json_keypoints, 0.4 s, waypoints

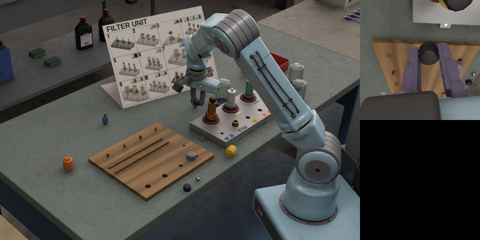R 267 -440 974, 0 0 -100, -71 71 0, 20. Base. Camera 802 1040 1918, -26 -80 -55, -96 29 4
{"arm": {"points": [266.7, -440.0, 1094.4, 281.1, -454.5, 974.5, 252.6, -426.0, 974.4]}, "base": [0.0, 0.0, 0.000]}

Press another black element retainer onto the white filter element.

{"arm": {"points": [163.6, -479.6, 1117.7, 180.0, -481.9, 997.7, 147.9, -478.2, 997.6]}, "base": [-0.2, 0.0, 0.000]}
